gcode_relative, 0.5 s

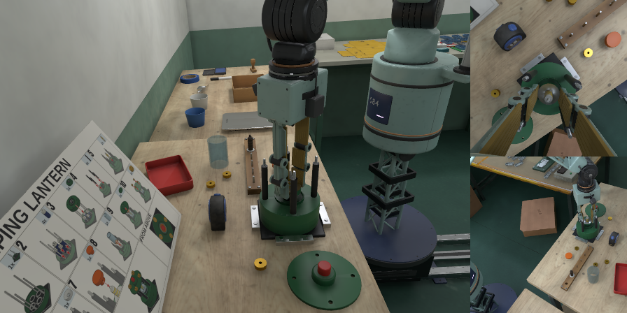R 754 449 106, 0 0 -100, -90 -44 0, 47. Base. Camera 1049 998 525, -26 -83 -49, -94 33 -6

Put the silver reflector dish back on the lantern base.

G91 G1 X0.3 Y0.1 Z-1.5 A0.0 B0.0 C0.0 S61.9
